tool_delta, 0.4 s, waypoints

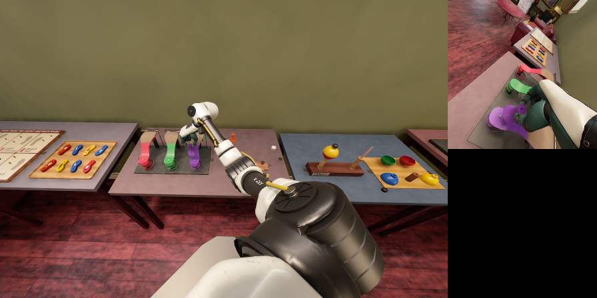R -173 564 557, 0 100 -2, -100 0 1, 6, tips 16 31 124, 16 60 125, 7 45 63, -10 42 56, -22 42 51. Base. Head -44 46. Camera 758, 0 73 69, 100 0 0

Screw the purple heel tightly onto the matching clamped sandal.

R493509511500499502494t502518494i503482493m500500500r500499500l500500500 B500500500 E501500
